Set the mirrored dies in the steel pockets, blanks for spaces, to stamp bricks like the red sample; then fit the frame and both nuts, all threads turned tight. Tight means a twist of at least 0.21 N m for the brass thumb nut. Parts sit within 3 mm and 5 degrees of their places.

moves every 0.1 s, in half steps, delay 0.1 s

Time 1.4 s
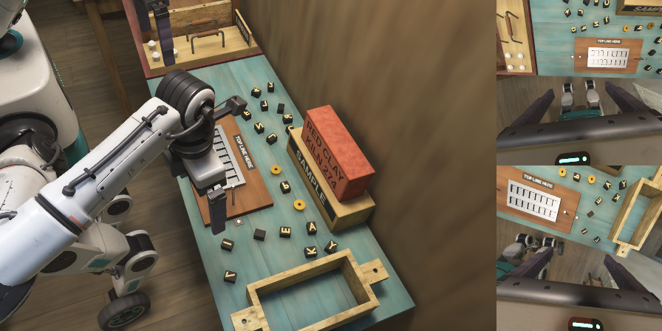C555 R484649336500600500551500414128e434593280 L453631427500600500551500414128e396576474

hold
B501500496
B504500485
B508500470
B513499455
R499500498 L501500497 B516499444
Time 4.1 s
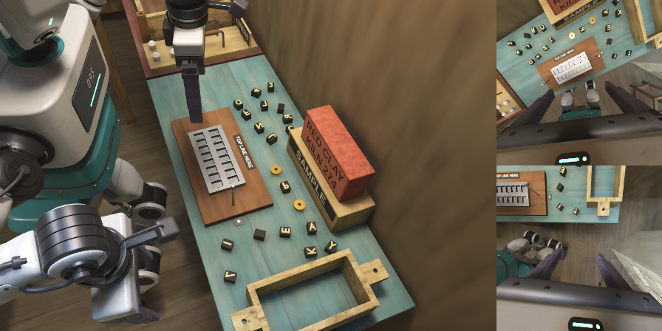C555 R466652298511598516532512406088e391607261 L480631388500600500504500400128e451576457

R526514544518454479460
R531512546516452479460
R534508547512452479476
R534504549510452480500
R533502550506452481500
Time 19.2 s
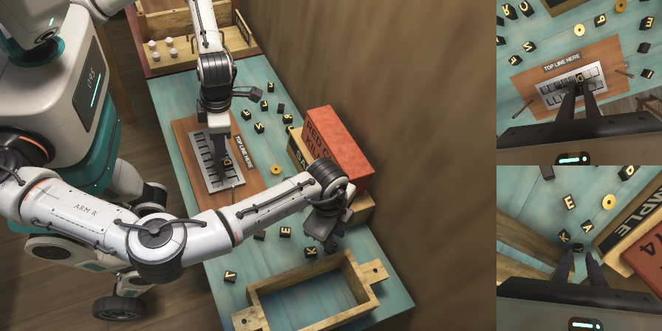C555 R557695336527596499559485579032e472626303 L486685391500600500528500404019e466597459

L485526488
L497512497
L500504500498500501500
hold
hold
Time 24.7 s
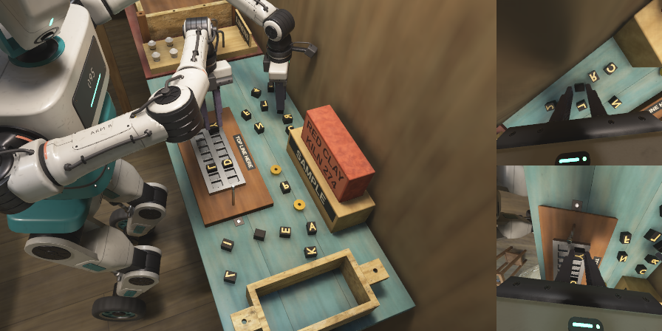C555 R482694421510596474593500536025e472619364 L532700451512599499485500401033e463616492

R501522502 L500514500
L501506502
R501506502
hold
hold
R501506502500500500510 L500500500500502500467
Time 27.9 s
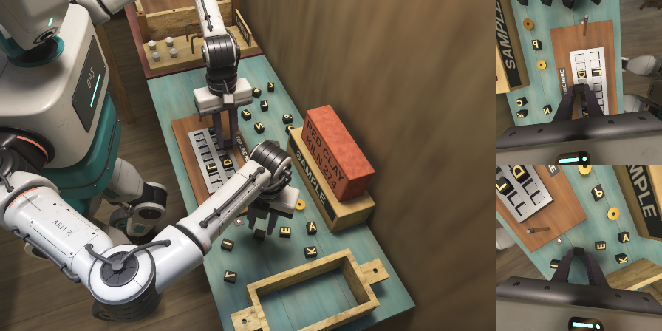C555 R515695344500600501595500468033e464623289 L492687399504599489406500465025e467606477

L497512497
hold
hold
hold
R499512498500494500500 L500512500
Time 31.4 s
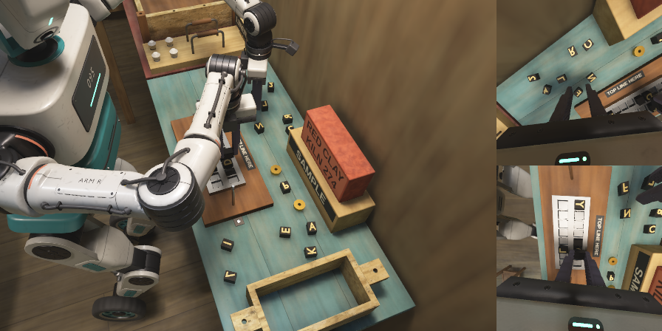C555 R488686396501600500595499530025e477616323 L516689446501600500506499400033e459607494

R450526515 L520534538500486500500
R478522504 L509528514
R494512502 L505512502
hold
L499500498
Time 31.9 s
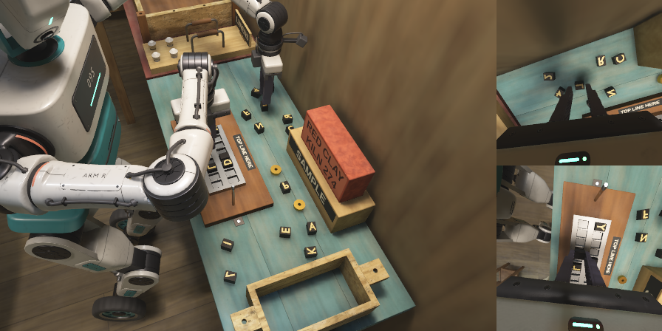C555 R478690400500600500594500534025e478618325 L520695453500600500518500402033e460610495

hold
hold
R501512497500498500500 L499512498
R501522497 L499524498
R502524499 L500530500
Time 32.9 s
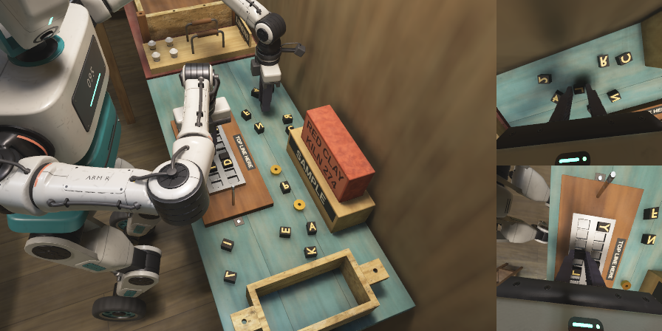C555 R479697400500600500594500535025e478622325 L520703453500600500518500402033e461614495

hold
R500502500500500500510 L500500500500500500467
R500502500500500500508
hold
hold
hold
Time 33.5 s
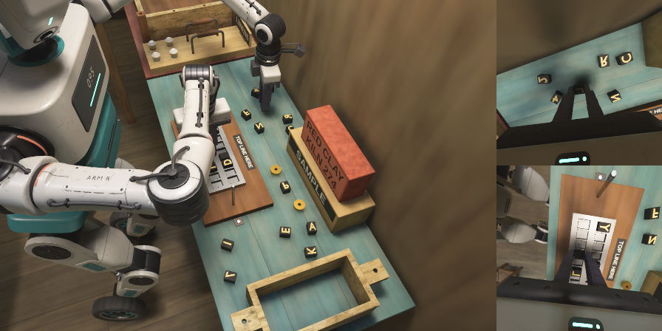C555 R479697400500600500594500535033e478622325 L520703453500600500518500402025e461614495

hold
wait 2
R500484500 L499484498
R501468496500502500500 L495466491500506500500
R496462470500508500500 L473454465500534500500e494472496
R494466441500516500500 L450452437501564502500e496468489
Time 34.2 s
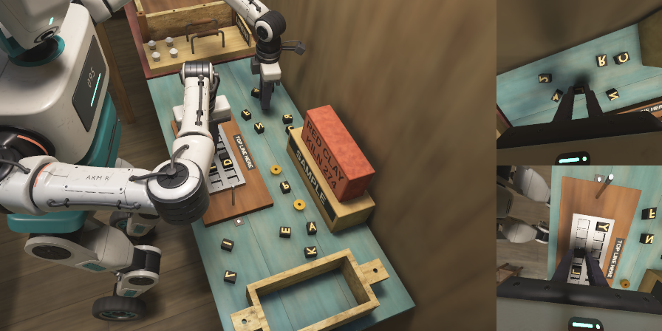C555 R479693398500600500594500534033e477619322 L518698451500600500513499401025e460611495

R499476407500528500500e473480412 L437456416503584501500e500472483
R506486384500540500500 L429462406501594502500e507478476
R514492376498544501500 L425468401501598502500e510482469
R522496376498542501500 L423474402501598502500e514486461
R531502379498542501500 L427482407501592502500e518490454
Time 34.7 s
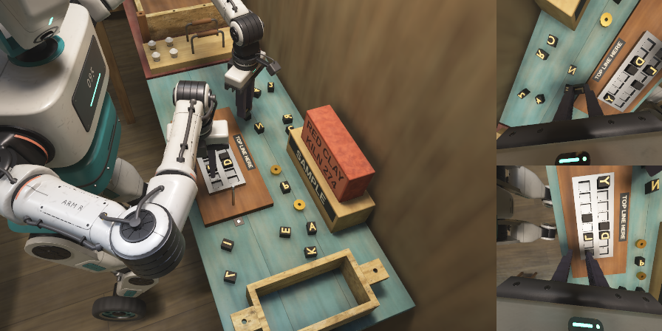C555 R480688370501600500600499502033e466617293 L500687427500600501434501425025e462604487

R541506382498542501500 L433490413501580502500e519492451
R549510387498540501500 L453510438499548503500
R551516399498536501500 L473526465499518503500
R541528430498522501500 L488522485
R528536460 L499512496
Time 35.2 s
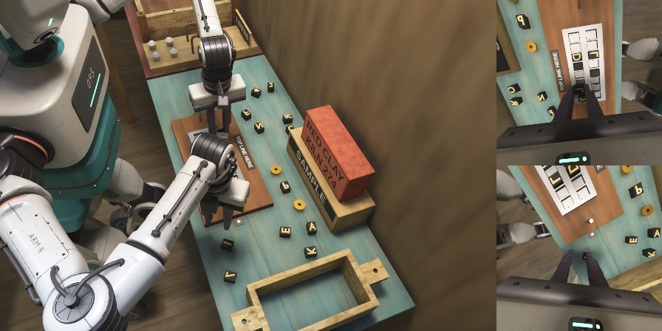C555 R492691340500600500594500466033e452622276 L487689409499600502406500465025e466605478

R514526485499502498500
R505512496
hold
hold
L500500500
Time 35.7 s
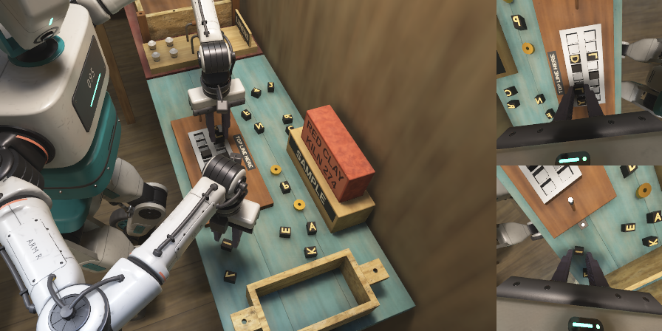C555 R495695337500600500594500465033e452624276 L487690409499600501406500465025e466605478

hold
R498502501 L498502501
R498512501500496500500 L498512501
R500524500 L501522502499500498500
R500530500500498500500 L500524500
R500528500500498500500 L500520500
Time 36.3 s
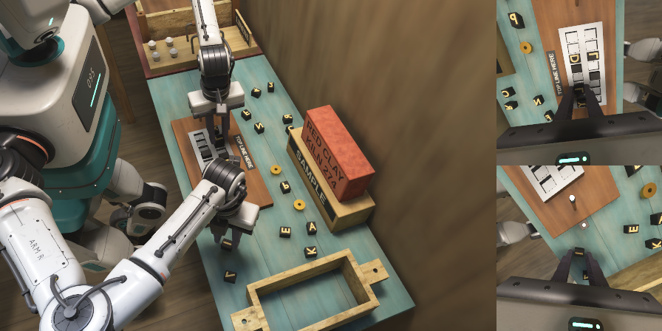C555 R495700337500600500594500467033e452625276 L487694410500600501406500465025e467607479

R500520500 L500516500
R500512500 L500516500
R500506500
hold
L500502500
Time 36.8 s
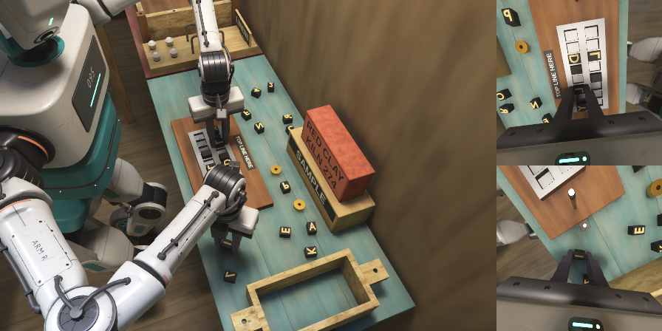C555 R495703337500600500594500467033e452627276 L487697410500600501406500465025e467609478

hold
R500500500500500500467 L500502500500500500510
L500502500500500500508
hold
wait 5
R501484502 L500482500
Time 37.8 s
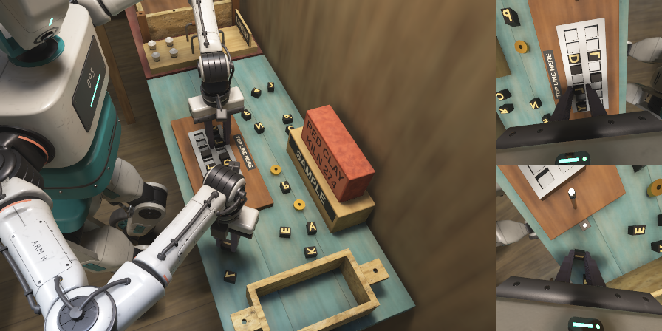C555 R495703337500600500594500467025e452627276 L487697410500600501406500465033e467609478

R496470506500498500500e501480504 L505466502501506502500
R476458530500484500500 L532460512505526502500e497484492
R460452554500470500500 L564464524511550502500e504494482
R456454579498458501500 L591476536517576500500e511504471
R458462598499452503500 L610488542523596498500e513510464
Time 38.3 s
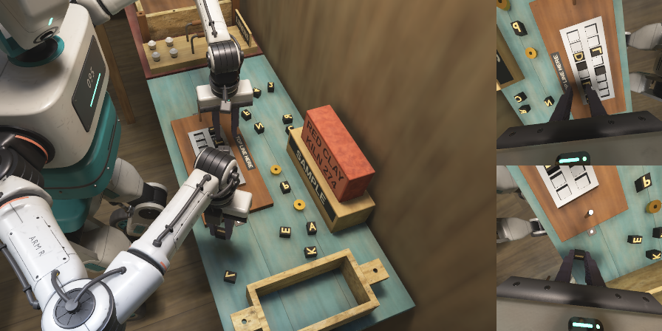C555 R489693345501600500598499482025e456620280 L496689413499600507400500491033e468607475

R468468609501450502500 L622494546523604494500e512512468
R480472613503450501500 L626500545521604488500e509512482
R494480610503454501500 L625506541520602484500e503514501
R508490601502460499500 L618514535515596482500e504520511
R512510570502476499500 L590526526508564487500
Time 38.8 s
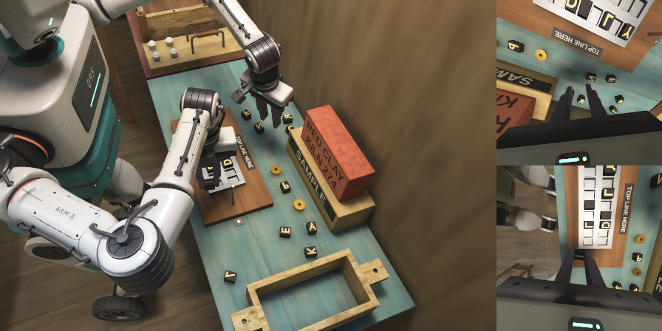C555 R483686375500600499596501528025e471616304 L529688425521596518436500576033e470611472

R509526537502492499500 L555536517504528492500
R505522513 L525528506
R503510503 L506514500501502497500
R500504500
hold
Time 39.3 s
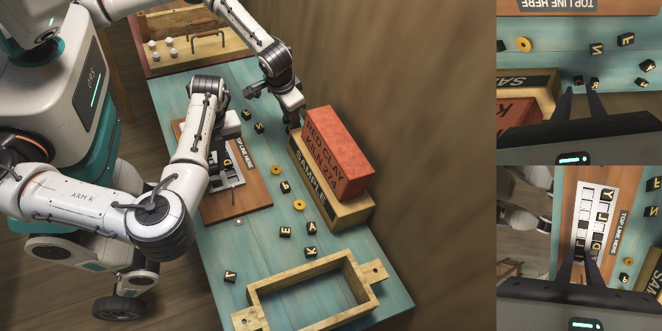C555 R485690383500600500594500535025e474618308 L539694428528595516453499588033e471616472

hold
hold
R501512497 L500512500
R501522497497500499500 L500524500
R501524497 L500530500
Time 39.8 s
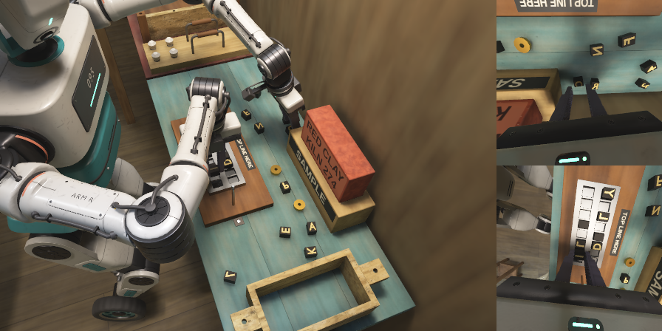C555 R485693382500600499594500535025e474619309 L539697428528595516453500588033e471617472

R500520500 L500528500499502498500
R498518501 L500522500
R500518500 L500514500
hold
hold
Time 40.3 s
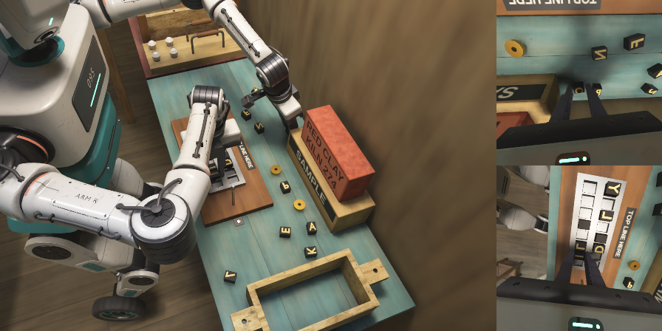C555 R485697382500600499594500535025e474622309 L539702428529594515454500589033e471620472

L500500500
hold
R500502500500500500510 L500500500500500500467
R500502500500500500508
hold
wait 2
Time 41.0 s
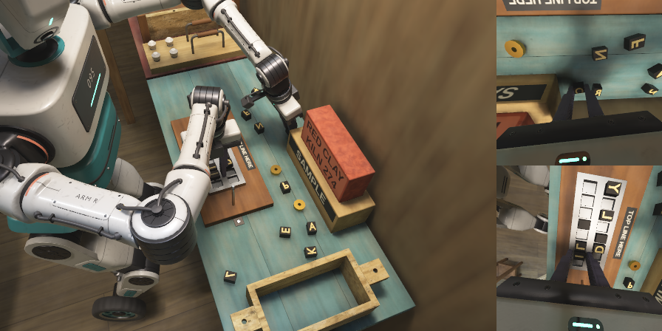C555 R485697382500600499594500535035e474622309 L539702428529594515454500589025e471620472

hold
hold
hold
R500484500
R504470499
R523460494500504500500
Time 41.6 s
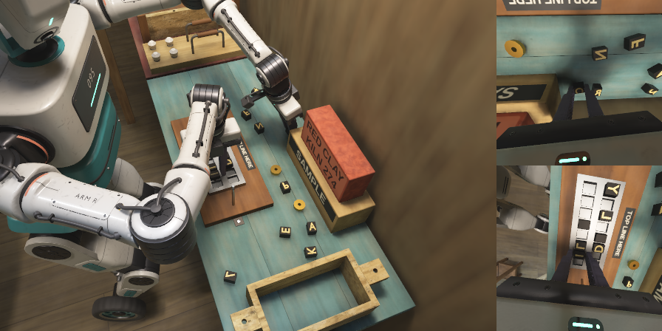C555 R485694382500600499594500535033e474620309 L539702428529594515454500589025e471620472

R548458487500510500500 L500498500
R575468471500518500500 L497484499500498500500
R597480455500524500500e493494487 L490466495500492500500e497476497
R600490441500526500500e495498485 L462456484500464500500e497464480
R597496432500526500500e495504485 L427452468501434502500e499462460
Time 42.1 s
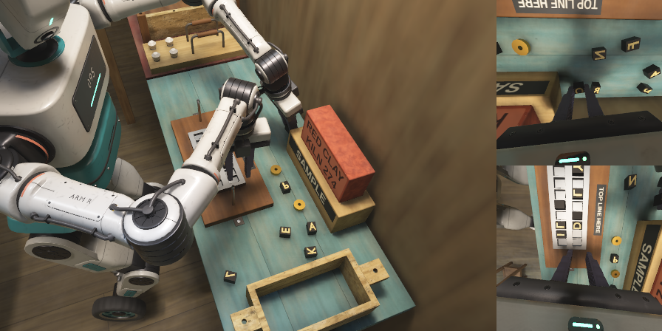C555 R506686373500600499598500518033e473618306 L536696426527594518443501582025e471615471

R590502424500528500500e494508483 L402456456501414502500e500466447
R583506418499528498500e494508483 L389462450501402502500e500474441
R574514415499524498500e493510481 L384468448501398502500e498480441
R562522419501522497500 L381474445501398502500e497484448
R540534439499514498500 L385480443501402502500e496488459
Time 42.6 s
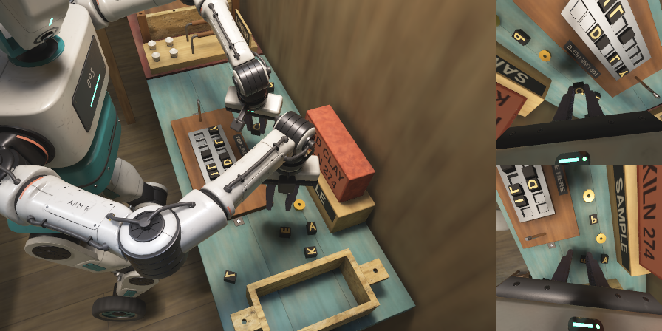C555 R528689351499600500600501494033e471621302 L506686413503595533400501507025e471608457

R519540464 L394490446499414503500e498494471
R508528487 L423508461499446503500
R503514497499500498500 L457524479501478502500
L481524490
L494514496
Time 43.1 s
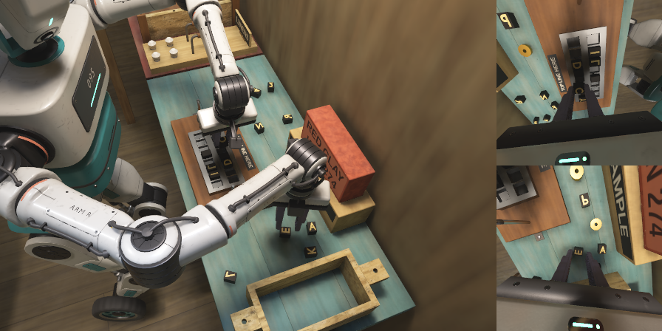C555 R531695346500600500600500492033e471624301 L489688404489594531406500465025e471608452

hold
hold
hold
R497512499 L500512500
R495524498 L498522501
R497530497 L498524501
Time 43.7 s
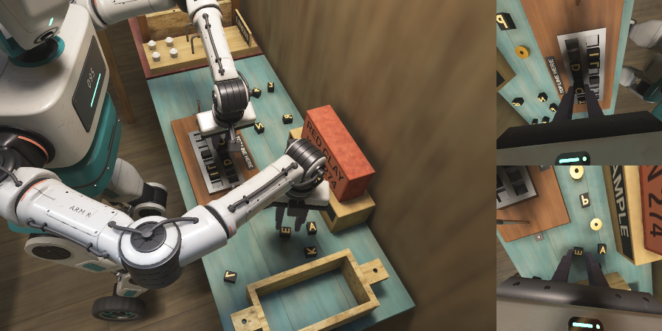C555 R530697346500600500600500492033e471625300 L489691404488594531406500465025e471610452

R499528498500498500500 L500520500
R500522500 L500518500
R501514502 L500516500
L500510500
hold
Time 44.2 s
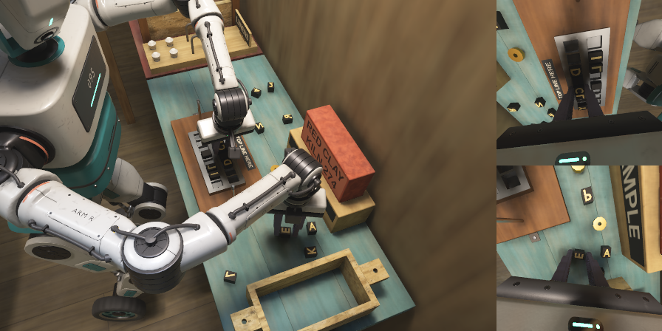C555 R530703346500600500600500493033e471628300 L489696404488594531406500465025e472613451

hold
R500500500500500500467 L500500500498500501510
L500500500498500501508
hold
hold
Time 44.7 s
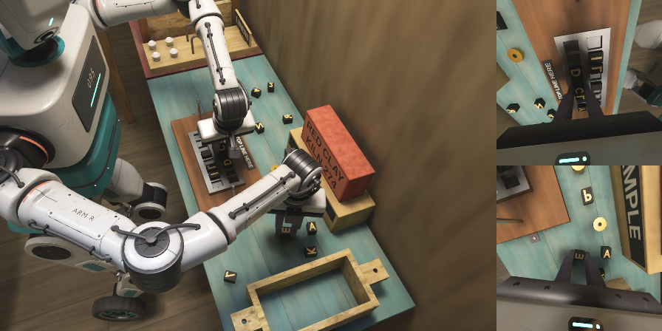C555 R530703346500600500600500493025e471628300 L489696404488595530406500465030e472613452

hold
hold
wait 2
R498484501 L500484500
R492466507500498500500 L503466503499506498500
R471454533500490500500 L515446514495530498500e490464527
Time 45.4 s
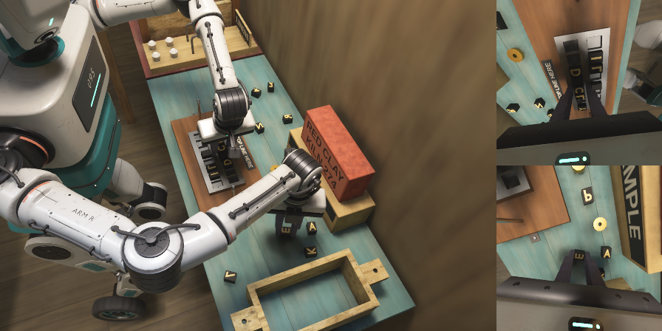C555 R530701346500600500600500493025e471626300 L489694404488595530406500466033e472611453

R449452560500482500500 L533436527487556498500e486456551
R435454580500474500500 L552450545480576498500
R426462590501470502500e504474518 L566472561477590502500
R421470594501470502500 L571490568479596505500
R421472594501470502500 L571504568480596509500e485530590
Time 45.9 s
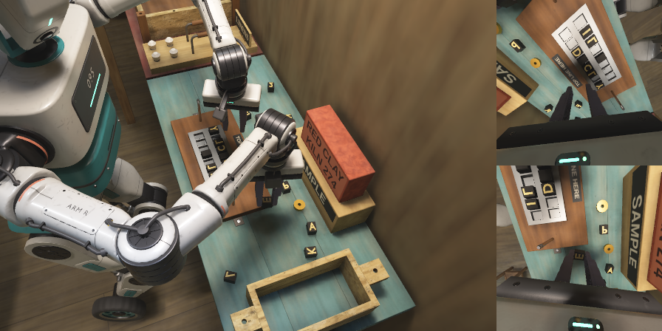C555 R514689365501600500599499514025e472620304 L501682416505599516404500529033e468608476

R424480591501470502500 L564524562483594512500e489542570
R429490582501474502500 L553542555485586512500e495548546
R449512558501486502500 L534556537491560510500
R471526533 L514558516497530503500
R488524513 L503540503500512500500
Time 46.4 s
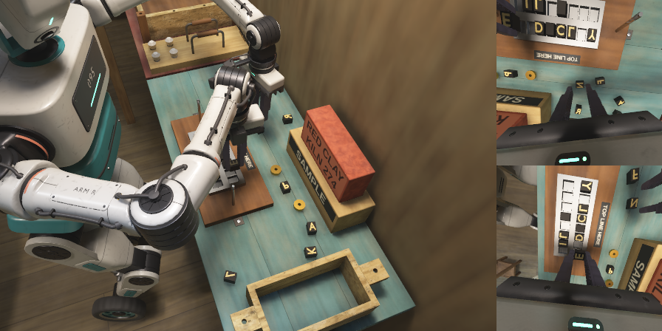C555 R496688386500600499594500534025e475618314 L515692430500600500447500585033e466619487

R497510503500498500500 L502516499
R500502500
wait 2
L500500500
R500502500 L500502500
R502512499 L500512500500502500500
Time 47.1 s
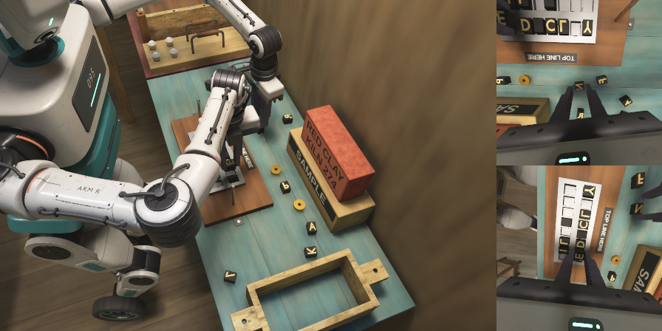C555 R495690387500600500594500535025e476619314 L515695430500600500449500586033e467620487

R502522499 L501522502500504500500
R502524499 L501528502500504500500
R500520500 L500528500
R500516500 L500522500
R500516500 L500514500
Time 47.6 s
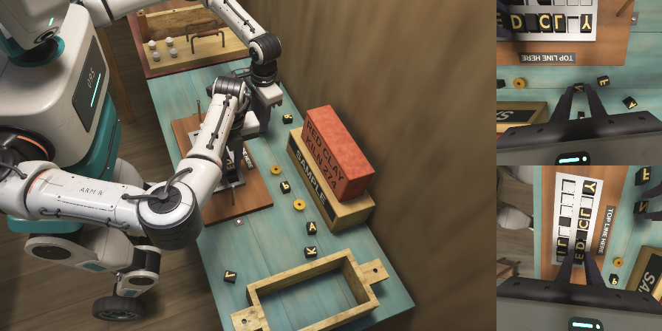C555 R495695386500600500594500535025e476622314 L515702430500600500452500587033e467624487

R500510500
hold
hold
R500502500502500499510 L500500500500500500467
R500502500502500499508
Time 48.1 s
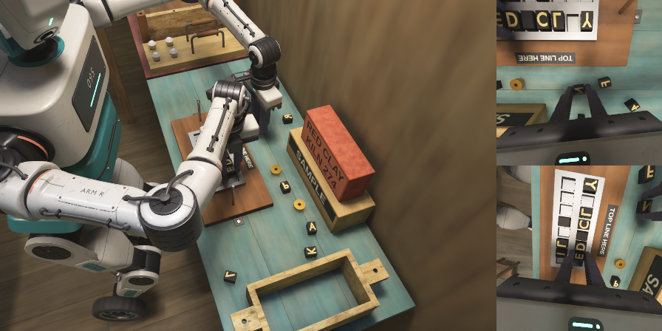C555 R495697386500600500594500535025e476623314 L515703430500600500451500587033e467624487

R500502500500500500500
hold
hold
hold
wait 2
R500484500
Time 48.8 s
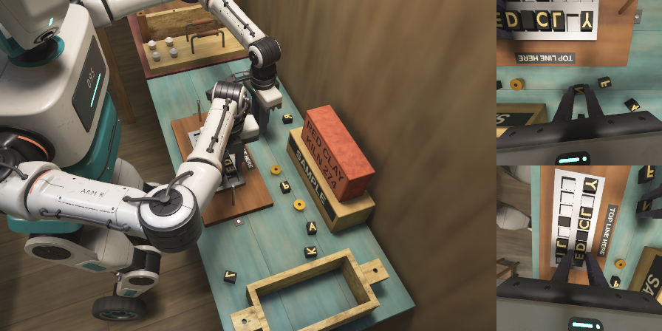C555 R495697386500600500594500535033e476623314 L515703430500600500451500587025e467624487

R503468497500498500500 L500498500
R522464484499486498500 L499484498
R545466465497470499500e493482487 L494468494500492500500e499478498
R571474448495446498500e492486484 L473456471500464500500e500468494
R589484433494428496500e493498481 L450452448500436500500e501464485
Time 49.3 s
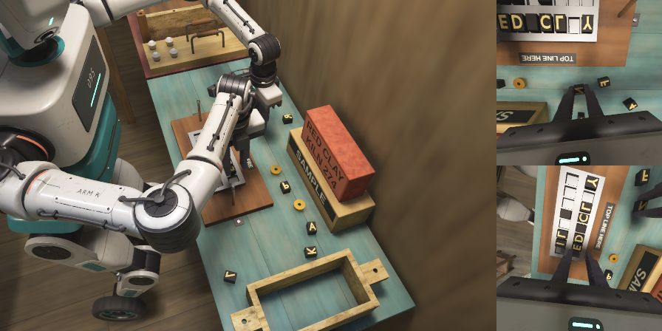C555 R502689381501600499586500550033e475619311 L514698429500600500446500584025e467620486

R595494426494420496500e493506479 L436456432501418502500e504464475
R595498426495418493500e493508481 L427462426501408502500e506464468
R598500429497416492500e496510482 L423468421501402502500e505464460
R600504429497416492500e498512488 L421472420498400501500e505462454
R598510429499420490500e500514494 L423480419498404501500e505464447
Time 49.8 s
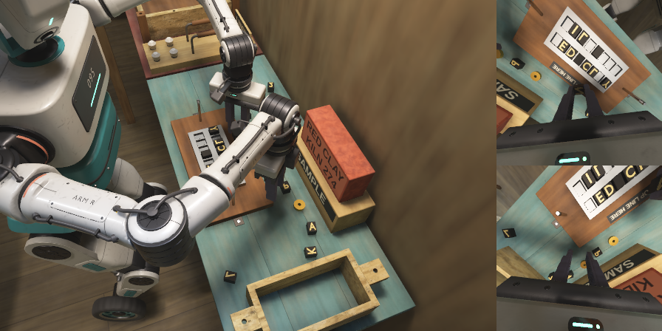C555 R529688362507600498528500596033e474622307 L495688409501600501402500517025e468610477

R592514436499428490500 L427490426501414502500e505470441
R566526453500454494500 L447508445501444502500
R539534473499482496500 L470524468498476501500
R518528491 L487524488
R506514500499498498500 L497512499
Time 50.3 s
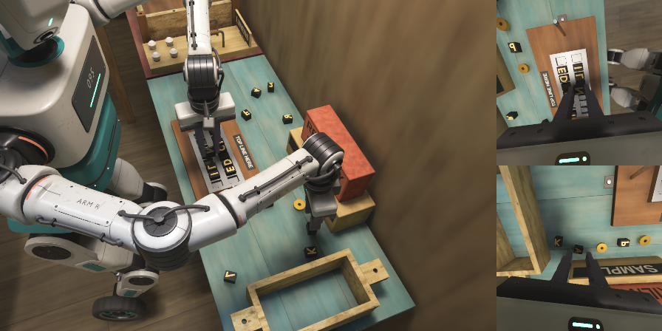C555 R547694349511599502485500599033e475626309 L481689394500600501406500465025e469607466

L500504500
hold
hold
hold
R500512500500508500500 L498512501
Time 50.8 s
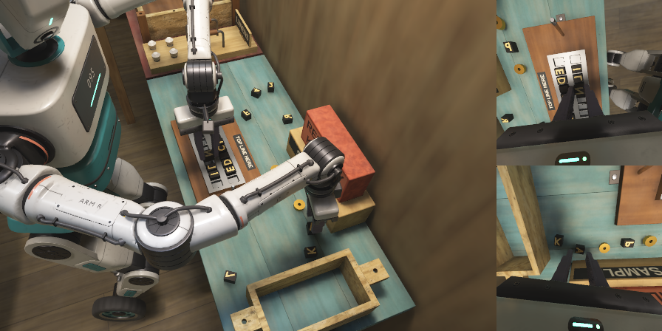C555 R547695349512599502484500599033e475627309 L481690394500600500406500465025e470607467

R501524502500514500500 L498522501
R501530502500510500500 L500524500
R500528500 L502520499
R500522500 L500518500
R500514500 L500516500
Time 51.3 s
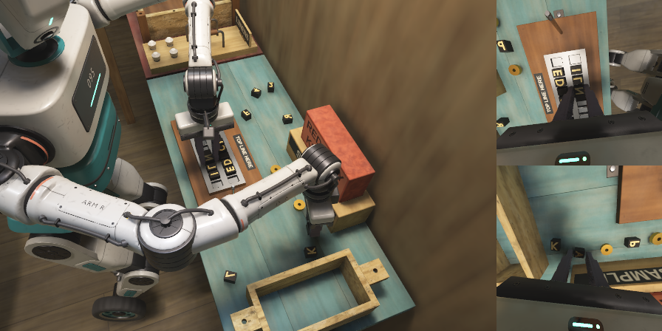C555 R547702349512599501491500600033e475630309 L481696394500600500406500465025e471610466

L500510500
hold
R500500500
hold
R500500500500500500467 L500502500500500500510
L500502500500500500508
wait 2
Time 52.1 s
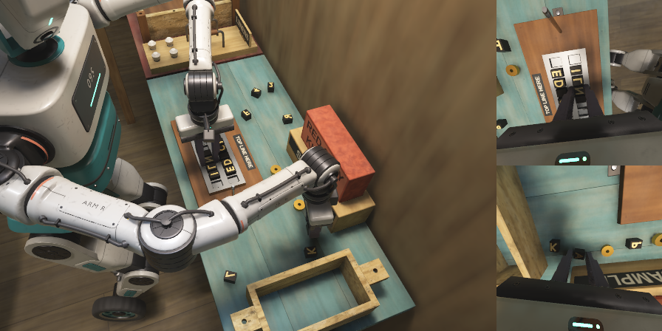C555 R547703349512599501491500600033e475631309 L481697394500600500406500465032e471611466

hold
hold
hold
hold
hold
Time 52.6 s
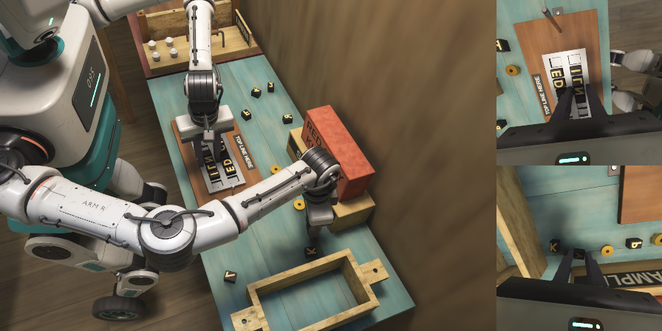C555 R547703349512599501491500600025e475630309 L481697394500600500406500465033e471611466

hold
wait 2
R498486501 L500484500
R494472506500504500500 L501470504
R474462528500514500500 L512464523503510501500e491480518
R453462553500524500500 L524468551505524502500e489486536
